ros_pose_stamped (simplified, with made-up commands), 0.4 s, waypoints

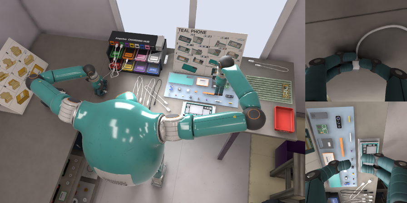R 360 -428 193, -1 0 -100, -100 -1 1, 18, tips 0 -18 129, 12 17 130, -12 17 131. L 339 297 3, -2 -11 -99, 98 -19 0, 7, tips 0 14 129, 12 -8 131, -12 -13 130. Base. Camera -354 -322 1348, 44 18 -88, 21 -97 -9
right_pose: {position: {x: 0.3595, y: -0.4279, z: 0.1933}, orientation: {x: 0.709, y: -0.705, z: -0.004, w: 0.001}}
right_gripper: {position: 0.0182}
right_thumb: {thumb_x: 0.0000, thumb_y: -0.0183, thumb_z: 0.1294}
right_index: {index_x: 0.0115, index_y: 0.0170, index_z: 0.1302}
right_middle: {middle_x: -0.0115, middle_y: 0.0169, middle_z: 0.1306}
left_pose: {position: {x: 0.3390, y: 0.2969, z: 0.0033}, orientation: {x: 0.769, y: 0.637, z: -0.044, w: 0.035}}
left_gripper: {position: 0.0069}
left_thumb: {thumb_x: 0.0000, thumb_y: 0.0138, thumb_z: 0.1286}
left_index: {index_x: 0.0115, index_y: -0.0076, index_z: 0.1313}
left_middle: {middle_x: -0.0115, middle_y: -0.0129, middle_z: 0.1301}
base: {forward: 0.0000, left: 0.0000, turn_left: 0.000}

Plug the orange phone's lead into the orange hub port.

right_pose: {position: {x: 0.3597, y: -0.4277, z: 0.1934}, orientation: {x: 0.709, y: -0.705, z: -0.004, w: 0.001}}
right_gripper: {position: 0.0184}
right_thumb: {thumb_x: 0.0000, thumb_y: -0.0187, thumb_z: 0.1294}
right_index: {index_x: 0.0115, index_y: 0.0169, index_z: 0.1303}
right_middle: {middle_x: -0.0115, middle_y: 0.0168, middle_z: 0.1306}
left_pose: {position: {x: 0.3382, y: 0.2963, z: 0.0012}, orientation: {x: 0.766, y: 0.640, z: -0.044, w: 0.031}}
left_gripper: {position: 0.0119}
left_thumb: {thumb_x: 0.0000, thumb_y: 0.0167, thumb_z: 0.1287}
left_index: {index_x: 0.0115, index_y: -0.0152, index_z: 0.1304}
left_middle: {middle_x: -0.0115, middle_y: -0.0154, middle_z: 0.1302}
base: {forward: 0.0003, left: 0.0000, turn_left: 0.000}
